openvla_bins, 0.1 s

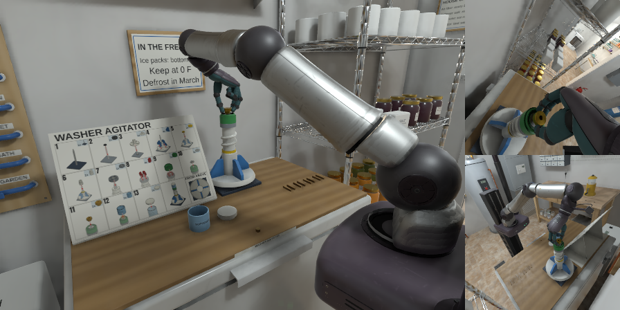R -17 -162 898, 4 95 32, 91 -17 38, 23, tips 12 27 124, 24 65 126, 6 63 126, -10 43 56, -22 42 51. Base. Camera 432, -4 -94 -33

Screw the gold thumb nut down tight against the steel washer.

129 128 128 126 90 115 93 129 124 128 127 133 128 128 134 128 128 127 130 128 127 130 128 128 128
